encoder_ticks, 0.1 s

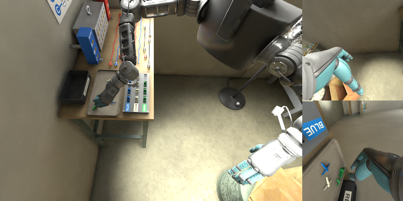R joints 81 40 -99 97 14 -56 29, 692 -184 59, 58 -52 -63, 72 68 10, 6, tips 15 32 124, 15 62 126, 7 44 74, -10 40 66. L joints -11 70 33 133 69 -87 30, 424 394 187, 0 0 -100, -100 0 0, 96, tips 15 12 123, 21 -106 124, 4 -106 125, -13 -107 122. Torso joints 260. Camera 731 234 700, -35 -36 -87, -78 62 5
2972,2507,926,3151,2212,1411,2379,6,15,32,124,15,62,126,7,44,74,-10,40,66,1920,2846,2423,3556,2831,1061,2389,96,15,12,123,21,-106,124,4,-106,125,-13,-107,122,260

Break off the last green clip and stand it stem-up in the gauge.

2958,2492,930,3108,2217,1437,2377,6,15,31,124,15,62,125,7,44,74,-10,40,65,1920,2844,2424,3557,2832,1060,2389,96,15,12,123,21,-106,124,4,-106,125,-13,-107,122,260
